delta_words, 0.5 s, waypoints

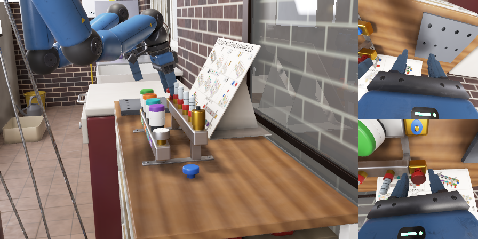R -32 240 1318, 25 96 9, -34 0 94, 52. L -155 218 1489, 26 97 4, -18 0 98, 52. Base. Camera 1261, -1 25 97, 100 2 0

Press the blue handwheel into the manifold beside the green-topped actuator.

R left 7 up 56 near 23 ccw 3 tipleft 1 L right 0 B500500500
